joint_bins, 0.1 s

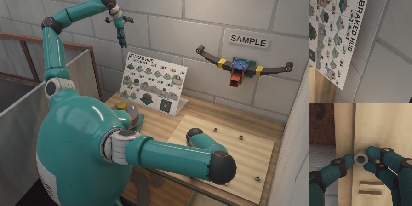R joints 78 93 -92 134 -100 64 -146, 299 -325 26, 0 -1 -100, 90 43 0, 14, tips 0 -17 146, 12 16 147, -12 11 147. L joints 149 80 -118 88 -72 80 57, 517 356 438, 48 10 -87, 76 44 47, 126, tips 0 86 138, 12 -85 140, -12 -86 139. Torso joints 485. Base. Camera -316 -777 1010, 53 60 -61, 73 -68 -4

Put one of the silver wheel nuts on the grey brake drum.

130 130 130 130 131 130 129 0 128 131 127 128 126 127 128 125 127 128 128 128 128 128 128 128 255 128 128 128 128 128 128 128 128 128 128 128 128 128
